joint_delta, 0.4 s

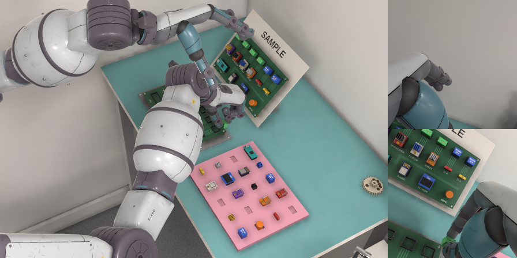R joints 46 20 -30 75 5 -79 52, 839 -247 890, 1 0 -100, 87 -50 1, 0, tips 22 43 153, 24 72 155, 9 54 88. L joints 62 -1 -50 97 15 -70 83, 709 -326 1266, 22 -72 -66, -97 -10 -21, 119, tips 21 14 152, 30 -130 154, 6 -130 154. Torso joints 569. Base. Camera 35 -747 1988, 51 38 -77, 60 -80 0

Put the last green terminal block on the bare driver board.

R540429470429461505532500t501504499i501496499m500500500 L501499500501500499500500t500500500i500500500m500500500 B500500500
